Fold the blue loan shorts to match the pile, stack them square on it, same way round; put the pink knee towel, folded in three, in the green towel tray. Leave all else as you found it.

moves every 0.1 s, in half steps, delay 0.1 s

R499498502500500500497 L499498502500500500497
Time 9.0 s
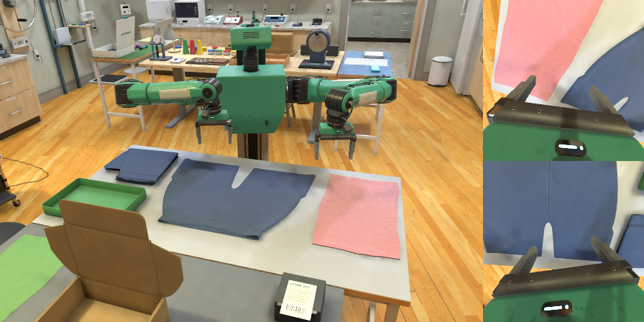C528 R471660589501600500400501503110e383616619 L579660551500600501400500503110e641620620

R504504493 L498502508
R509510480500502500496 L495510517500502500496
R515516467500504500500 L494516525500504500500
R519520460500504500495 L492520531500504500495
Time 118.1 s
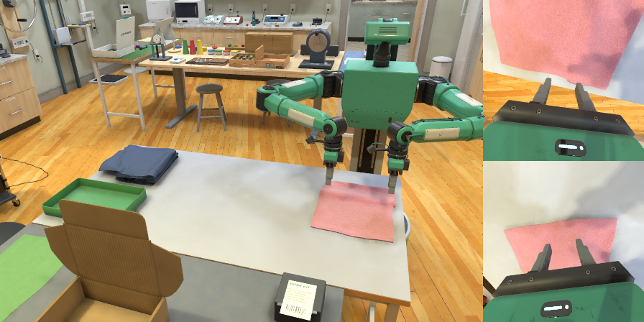C528 R581693562497599489532511594050e527634644 L634693545496599489532512594049e727642572

R494528479509500499500 L494530479509500497500e473508500
R495528482509500499500 L495528482507500498500e471512499
R496524486507500498500 L496522486505500497500e475514500
R497518491505500497500 L499518489505500497500
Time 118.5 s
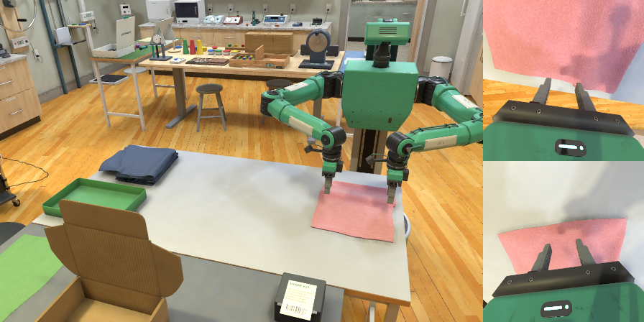C528 R579699557499600498532502595050e532638639 L632699540499600497532503595049e722644572

R499510497 L499510496
R500500500
hold
hold
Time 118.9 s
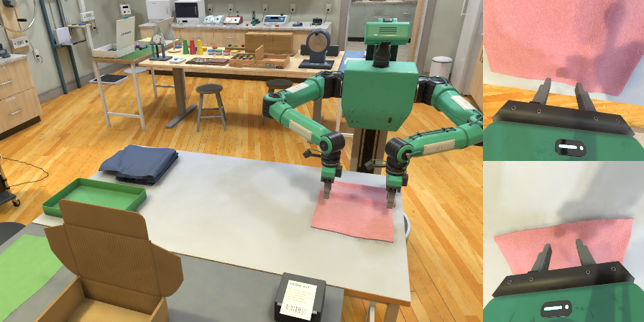C528 R578702555500600500532500595050e533639637 L631702538500600500532500595049e719646572

R507496513 L506496514
R511494525500500500497 L511494526500500500497
R516490536 L511492537
R518492541500500500497 L513494544
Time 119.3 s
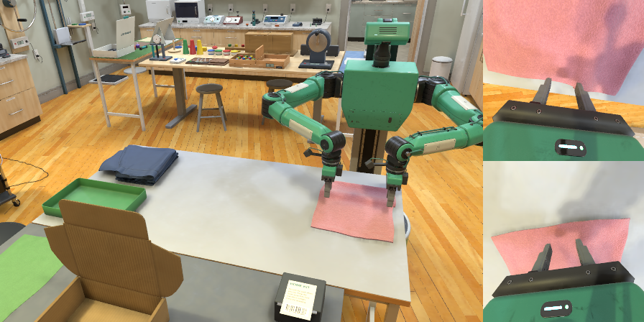C528 R579702558500600500532500595047e532639638 L632701541500600500532500595046e721646572

R519494546 L517496547
R520496548 L515496551502500501496
R519496552 L517496554
R520498555 L518498556e525496502
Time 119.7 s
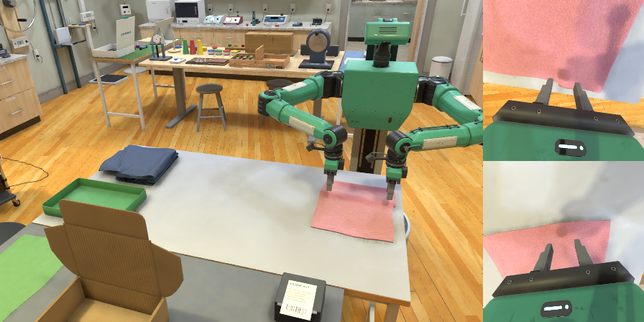C528 R583701567500600500532500595044e528638643 L635701551500600500532500595042e727646572

R521500559e483494520 L521500561
R522504564500500500497 L522504564
R521510561 L521510559
R519516552 L517516552
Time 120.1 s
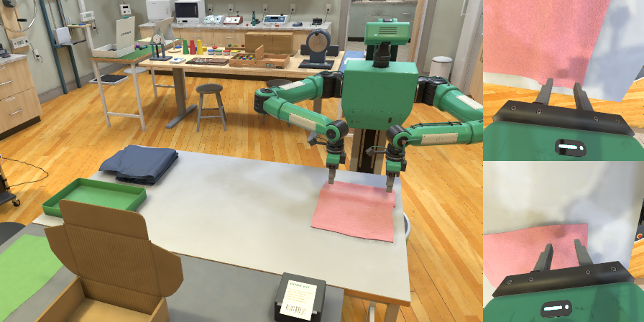C528 R588701580500600500532500595042e524637648 L640701564500600500532500595042e733646573

R513520533 L512520535
R507524519 L507524519
R503528509 L503528509
R501530504 L501530504
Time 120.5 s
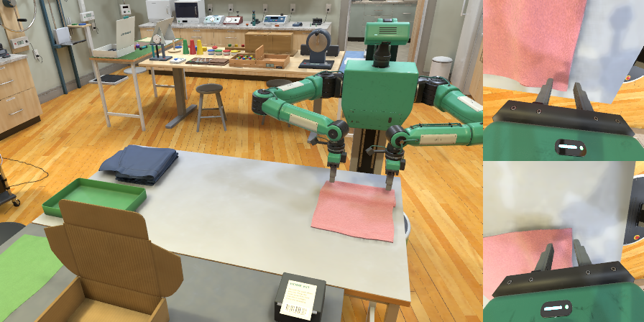C528 R591706588500600500532500595041e522640650 L642706571500600500532500595042e736649573

R501518503 L501518503
hold
hold
hold
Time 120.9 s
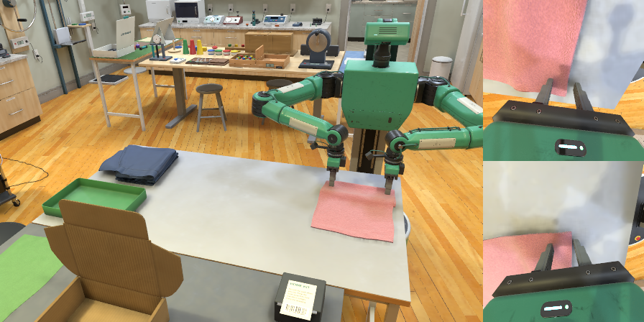C528 R591710588500600500532500595041e522642650 L642710572500600500532500595042e736651574

hold
R500500500 L500500500
R502502501 L500502500
R501504503 L501504503
L501504503
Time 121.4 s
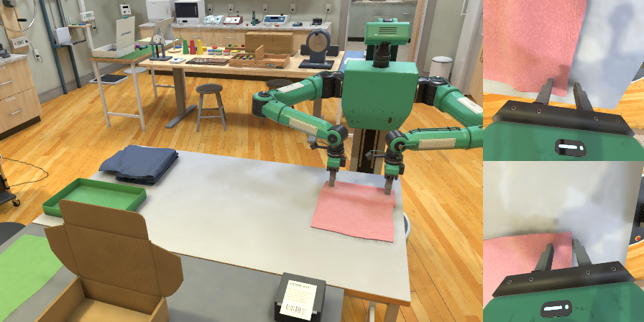C528 R591710588500600500532500595041e522642650 L642710572500600500532500595042e736651574

R501502503 L501504503
R502504501
hold
L501504503
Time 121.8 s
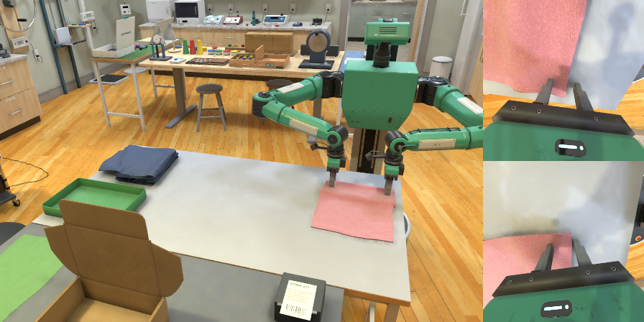C528 R591711588500600500532500595041e522642650 L642711572500600500532500595042e736652574

R499502502
hold
R501502503500500500496 L501502503500500500494
hold
L502504501
R501504503
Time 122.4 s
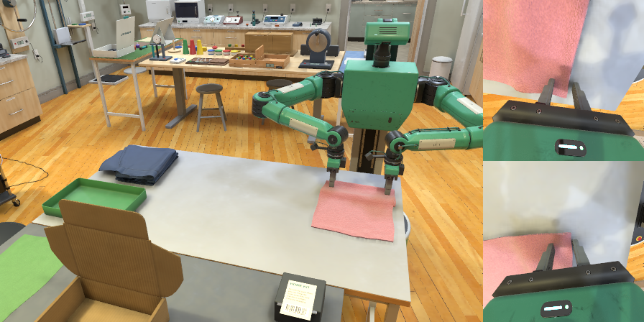C528 R591711588500600499532501595037e522643650 L642711572499600499532501595037e736652574

hold
R501502503502500501497
R501502503502500501490
hold
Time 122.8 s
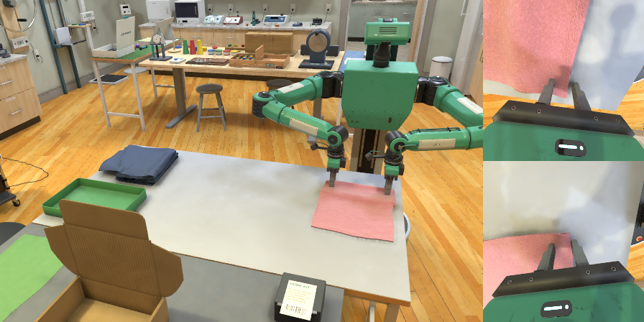C528 R591711588500600499532501595028e522643650 L642711572499600499532501595037e736652574

R499504502500500500504 L501504503503500499495
hold
hold
R501502503503500499500
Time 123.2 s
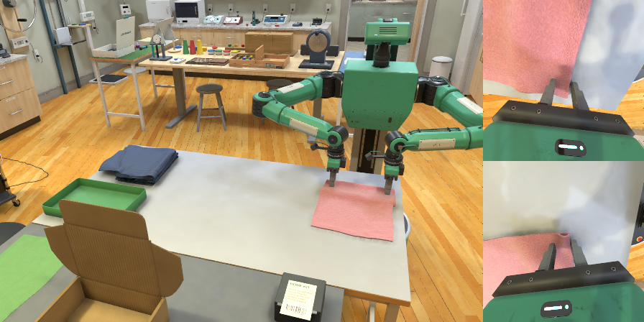C528 R591711588500600499532501595032e522643650 L642711572500600500532500595032e736652574

R501502503503500499495 L501504503500500500495
hold
R501504503
hold
R501502503500500500494 L501504503503500499494
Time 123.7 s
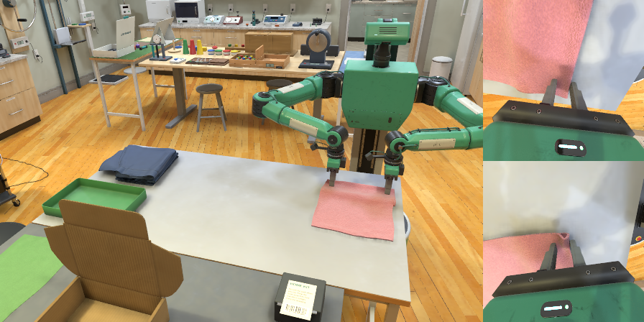C528 R591711588500600500532500595027e522643650 L642711572499600499532501595027e736652574

hold
R501504503
L501504503500500500500
R501502503502500501495 L501504503500500500495
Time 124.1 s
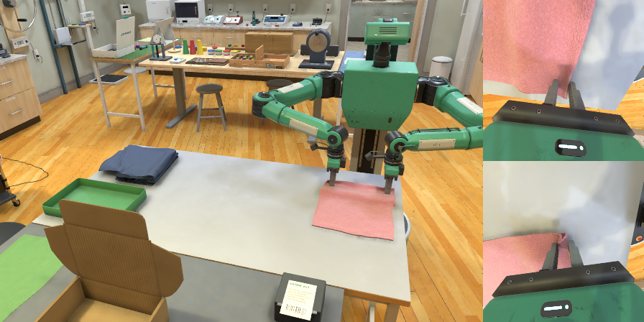C528 R591711588500600499532501595022e522643650 L642711572500600500532500595021e736652574

hold
R499504502
hold
R501504503500500500491 L501504503501500498491
R501504503500500500491 L501504503501500498491
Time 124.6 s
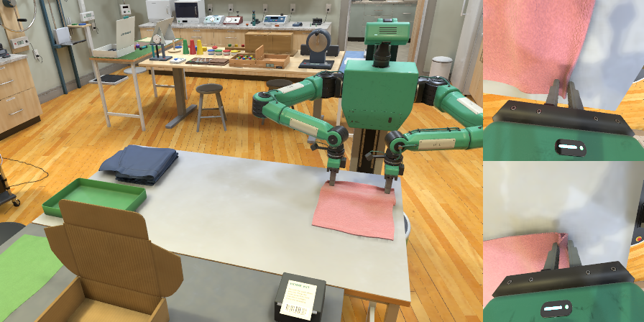C528 R591711588500600500532500595018e522643650 L642711572500600499532501595017e736652574

R499504502500500500495 L502504501500500500495
R499502502502500501495 L502504501502500501495
hold
R500504500 L502504501500500500500
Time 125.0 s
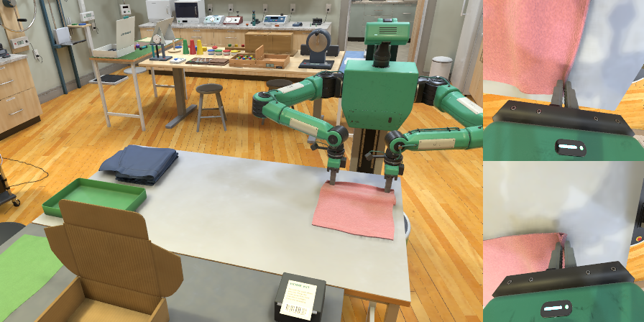C528 R591711588500600500532501595005e522643650 L642711572500600500532500595005e736652574

hold
R499504502500500500500
hold
hold
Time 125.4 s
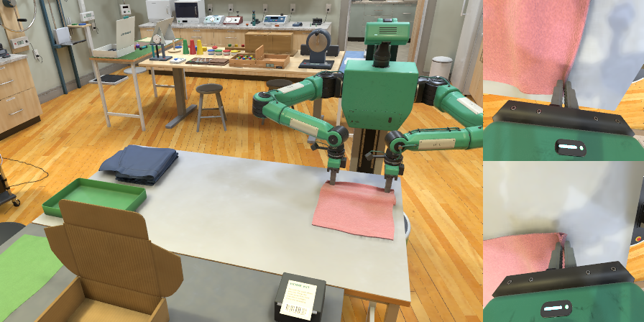C528 R591711588500600500532500595005e522643649 L642711572500600500532500595005e736652574

hold
hold
R497492497 L499492496498500499500
R494478492497500501500 L499480491496500501500
R493468487495500503490 L496472486496500501490
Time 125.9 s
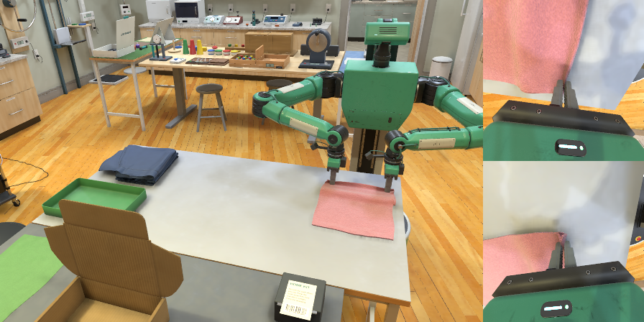C528 R591710588500600500532500595005e522642649 L642710571500600499532501595005e736651574

R493462487493500502500 L497464484493500502500
R493458483493500502500 L495458482493500502500
R492456479491500501500 L494454479493500502500
R491454474491500503500 L491454474491500503500
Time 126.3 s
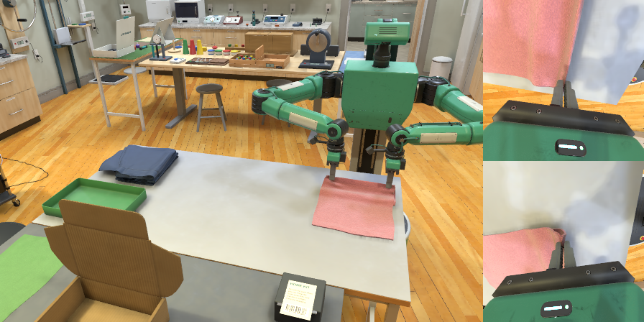C528 R589702584499600495532506595005e522639650 L641702567498600495532506595004e736648573

R488454471490502505500 L491454470488500505500
R488452465488502505500 L490452465486500504500
R489452463486500504500 L487450460486500504500
R487452460486500506500 L486452458486500504500e490470499
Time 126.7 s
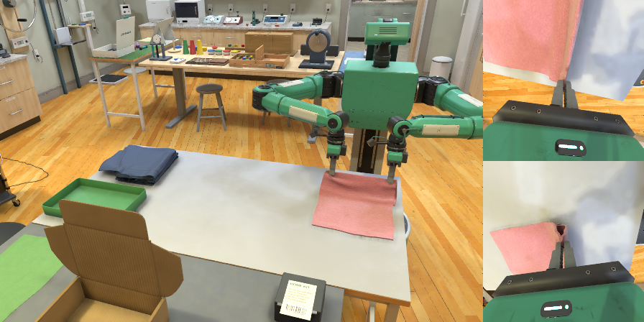C528 R586692577496599487532514594005e522634650 L638692560495599486532515594004e735643573

R486452458486500506500 L487452456486500504500
R485452455486500504500 L487452456486500504500
R485454455486500504500e512478489 L487454456486500504500
R485456455487500507500e512478489 L486456458486500504500
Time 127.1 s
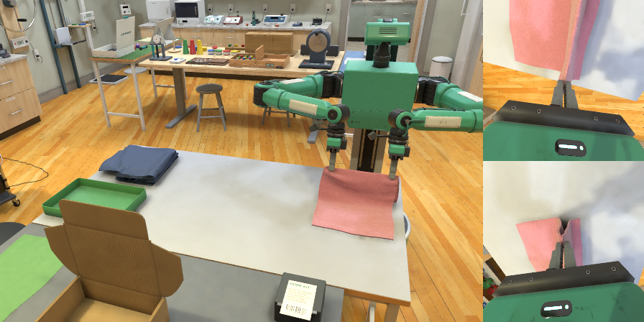C528 R583682567493597477532524592005e524630648 L635682550492597477532524592004e732637573

R485456455487500507500e512482489 L487456456488500505500
R486460458488500505500e512486489 L487458456488500505500
R486462458488500505500 L486462458488500505500
R485464460488500505500 L487464460488500505500
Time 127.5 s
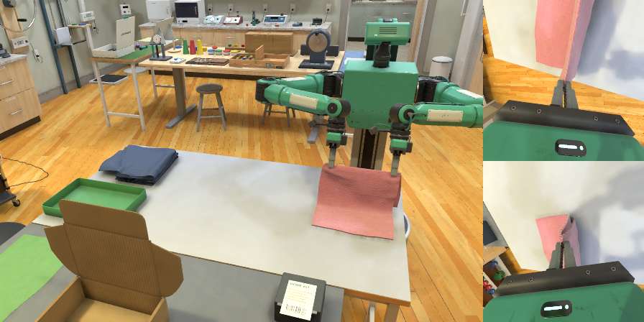C528 R580673557489594469531533589004e526626646 L632673540489595469531533589004e730632573

R487466462489500503500 L489466461489500503500
R490470465491500503500 L491470463489500503500
R489474467491500503500 L489474467491498503500
R490478472492500504500 L490478472491500501500
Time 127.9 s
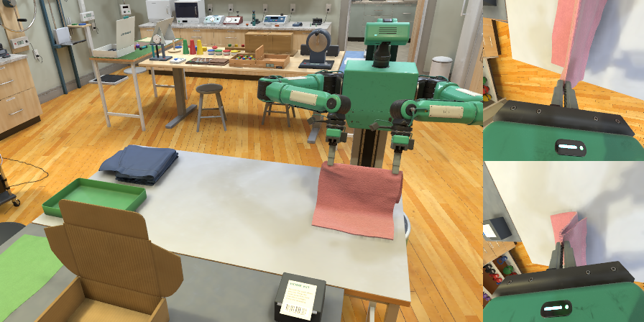C528 R577666548487592462530540587004e529623644 L629666532487592462530540587004e727630573

R492482479493500502500 L493482477493500502500
R495488488 L497488489
L501494498
hold
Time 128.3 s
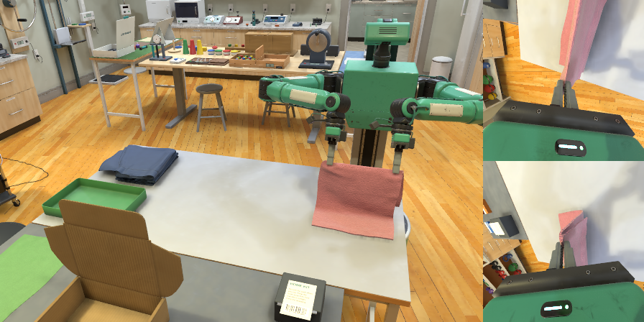C528 R575663544487590459529543585004e530622643 L627663527486590459529543585004e725628573

hold
hold
hold
hold
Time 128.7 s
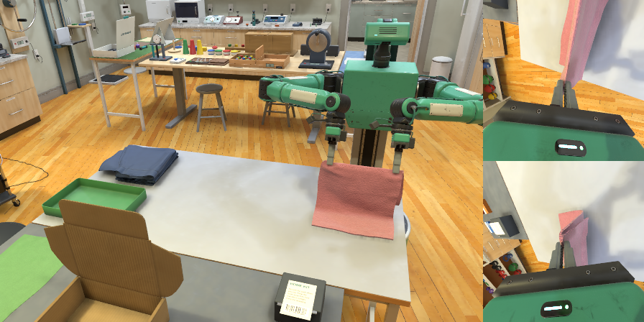C528 R575663544487590459529543585004e530622643 L627663527486590459529543585004e725628573

hold
hold
hold
hold
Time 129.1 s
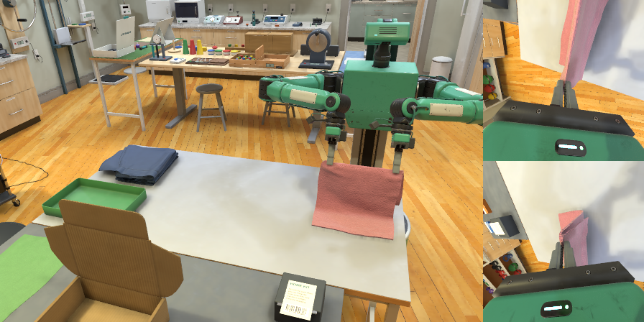C528 R575663544487590459529543585004e530622643 L627663527486590459529543585004e725628573

hold
hold
hold
hold
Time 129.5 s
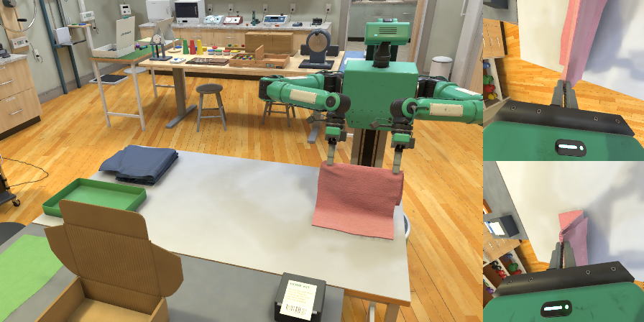C528 R575663544487590459529543585004e530622643 L627663527486590459529543585004e725628573

hold
hold
R504508508497500503500 L506508508496500501500
R508518515492500504500 L507520517493500502500
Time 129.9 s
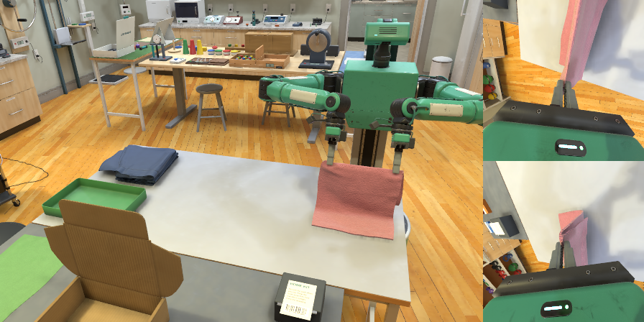C528 R575664544486590459529543585004e530622643 L627664528486590459529543585004e725628573

R511524525491500503500 L509526524491500503500
R512526529491500503500 L510526528491500503500e521510500
R512528535491500503500 L514528536491500503500
R514530542492500504500 L516530543491500503500
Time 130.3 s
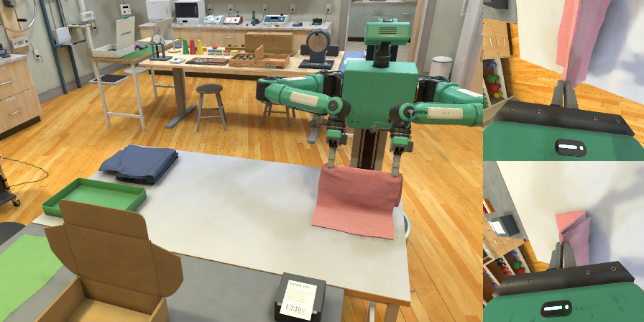C528 R577670549484587453528550582004e527625646 L629670533484587453528549582004e729631573

R515530547492500504500 L515530547492500504500
R517528547491500503500 L517528547493500502500
R517526547491500501500 L517526547493500502500
R517526545493500502500e487508515 L515526545493500502500
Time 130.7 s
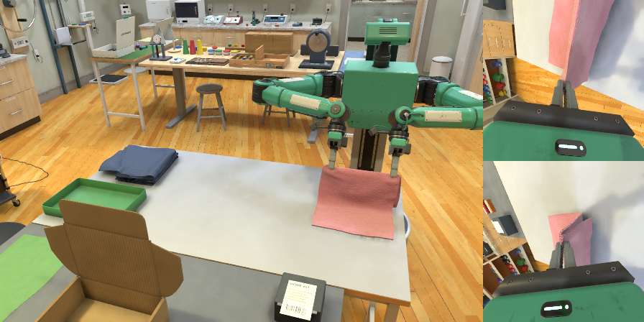C528 R581676559482583448526555579004e523628650 L633677542483584448527555579004e735634573

R514524542493502502500 L514524542493500502500
R513520538493502502500 L515520540493500502500
R513516533495500503500 L513518533495500503500
R508512528 L511514526496500501500
